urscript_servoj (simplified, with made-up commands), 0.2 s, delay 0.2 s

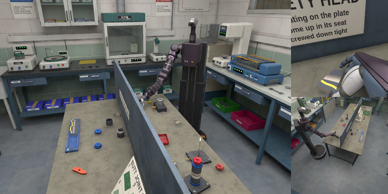R joints 32 10 -10 52 -34 -42 122, 665 -282 26, 72 14 -68, 19 -98 0, 45, tips 13 -1 105, 13 79 105, 5 36 62, -9 34 55, -18 33 50. Torso joints 783. Base. Camera 2047 501 812, -82 -42 -40, -45 89 -1
servoj([0.5539, 0.1759, -0.1692, 0.9093, -0.5935, -0.7335, 2.1211])
rq_move(111)
set_thumb([0.013, -0.001, 0.105])
set_index([0.013, 0.079, 0.105])
set_middle([0.005, 0.036, 0.062])
set_ring([-0.009, 0.034, 0.055])
set_little([-0.018, 0.033, 0.050])
set_torso([0.783])
set_base([0.000, 0.000, 0.0000])

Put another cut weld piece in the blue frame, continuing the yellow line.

servoj([0.6087, 0.1586, -0.1734, 0.7869, -0.6482, -0.6820, 2.1812])
rq_move(131)
set_thumb([0.013, 0.006, 0.105])
set_index([0.013, 0.073, 0.105])
set_middle([0.005, 0.037, 0.062])
set_base([0.000, 0.000, 0.0001])
